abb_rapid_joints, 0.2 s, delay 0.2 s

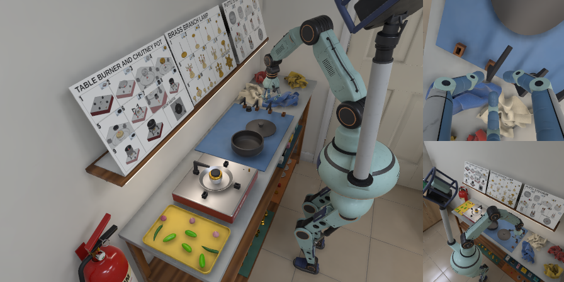R joints 33 34 96 3 43 -35, 436 -303 936, 2 -5 -100, 100 0 2, 35, tips 0 -25 147, 22 13 147, -22 13 147. Torso joints 292. Base. Camera 28 1108 1791, 40 -67 -62, -88 -46 -7
MoveAbsJ [33.2,33.7,95.7,2.8,42.7,-34.7], vmax, fine, tool0;
g_MoveTo 35.3;
Set_thumb [0.0,-25.4,146.6];
Set_index [22.3,13.1,146.7];
Set_middle [-22.4,12.6,146.6];
Set_torso [292.3];
Set_base [0.0,0.0,0.0];

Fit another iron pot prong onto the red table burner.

MoveAbsJ [32.5,36.5,95.5,1.5,40.4,-32.6], vmax, fine, tool0;
g_MoveTo 25.6;
Set_thumb [0.0,-19.4,144.6];
Set_index [15.3,9.1,143.7];
Set_middle [-15.4,8.6,143.6];
Set_base [0.0,0.2,0.0];
